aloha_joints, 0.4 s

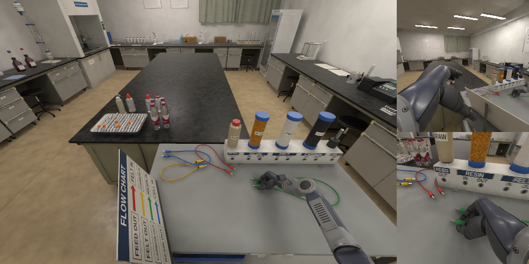R joints 64 39 -67 61 76 -48 -11, 566 -305 14, 5 55 -84, 99 -10 0, 2, tips 17 35 124, 16 59 125, 7 44 69, -10 40 61, -21 40 55. L joints 100 55 -17 91 120 -108 0, 261 442 451, 36 -71 -61, -86 0 -50, 96, tips 15 12 123, 21 -106 124, 4 -106 125, -13 -107 122, -28 -104 102. Torso joints 750. Base. Head 0 38. Camera 118 1 705, 79 0 -61, 1 -100 0
[1.752, 0.962, -0.300, 1.584, 2.092, -1.892, 0.006, 1.00, 0.015, 0.012, 0.123, 0.021, -0.106, 0.124, 0.004, -0.106, 0.125, -0.013, -0.107, 0.122, -0.028, -0.104, 0.102, 1.122, 0.680, -1.176, 1.067, 1.327, -0.830, -0.190, 0.02, 0.017, 0.035, 0.124, 0.016, 0.059, 0.125, 0.007, 0.044, 0.069, -0.010, 0.040, 0.061, -0.021, 0.040, 0.055, 0.750, 0.000, 0.000, 0.000, 0.005, 0.660]

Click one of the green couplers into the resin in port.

[1.752, 0.963, -0.300, 1.584, 2.093, -1.892, 0.007, 1.00, 0.015, 0.012, 0.123, 0.021, -0.106, 0.124, 0.004, -0.106, 0.125, -0.013, -0.107, 0.122, -0.028, -0.104, 0.102, 1.142, 0.701, -1.204, 1.102, 1.326, -0.838, -0.151, 0.00, 0.018, 0.062, 0.112, 0.021, 0.033, 0.113, 0.007, 0.044, 0.065, -0.010, 0.041, 0.057, -0.021, 0.040, 0.053, 0.750, 0.000, 0.000, 0.000, 0.005, 0.660]
